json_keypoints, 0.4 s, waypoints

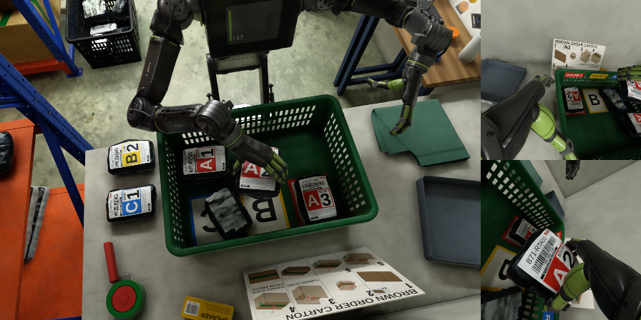R 533 -67 278, 44 -3 -90, 27 96 10, 96, tips 15 -18 120, 22 115 117, 5 113 121, -13 112 118, -28 108 100. L 413 300 326, -3 -72 -69, -98 -12 16, 96, tips 15 36 106, 22 -130 107, 4 -131 108, -12 -131 104, -31 -125 83. Base. Camera 835 -171 1087, -40 7 -91, 18 98 -1
{"right": {"points": [479.8, -63.9, 385.3, 517.0, -122.7, 271.7, 548.3, -11.7, 283.6], "thumb": [15.0, -17.6, 119.6], "index": [21.7, 114.9, 117.5], "middle": [4.6, 113.2, 120.7], "ring": [-12.5, 112.2, 118.5], "little": [-27.8, 107.7, 100.0]}, "left": {"points": [416.4, 386.2, 409.1, 356.4, 292.7, 335.4, 469.9, 306.9, 316.3], "thumb": [14.9, 36.0, 106.1], "index": [21.6, -130.1, 106.5], "middle": [3.6, -130.7, 108.1], "ring": [-12.1, -131.0, 103.9], "little": [-30.7, -125.2, 83.1]}, "base": [0.0, 0.0, 0.000]}

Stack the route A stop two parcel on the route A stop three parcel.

{"right": {"points": [502.9, 27.1, 345.5, 539.2, -32.4, 231.9, 554.2, 82.5, 235.7], "thumb": [12.1, 3.9, 123.9], "index": [20.8, 101.2, 122.3], "middle": [5.0, 101.9, 122.7], "ring": [-12.6, 107.3, 120.1], "little": [-28.4, 109.6, 98.2]}, "left": {"points": [416.3, 386.5, 409.0, 356.3, 292.9, 335.4, 469.9, 307.1, 316.3], "thumb": [15.3, 35.3, 106.7], "index": [21.5, -129.6, 107.0], "ring": [-12.0, -131.0, 103.9], "little": [-31.1, -125.7, 82.8]}, "base": [0.1, 0.0, 0.000]}
